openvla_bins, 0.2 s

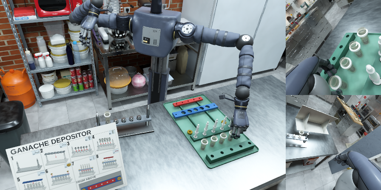R -299 -324 1262, -2 80 60, -40 55 -74, 96, tips 15 -12 123, 21 106 124, 4 106 125, -13 107 122, -28 104 102. L 488 204 1154, -3 79 61, 15 -60 79, 40, tips 15 -20 124, 24 -75 125, 6 -75 125, -10 -40 66, -21 -39 59. Base. Camera 914, 2 -80 -60

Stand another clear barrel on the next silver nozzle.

128 128 128 128 128 128 255 128 128 128 128 128 128 128 128 128 128 128 128 128 128 128 128 129 129 128 128 128 114 128 130 128 128 128 128 128 128 128 128 128 128 128 128 128 128 128 128
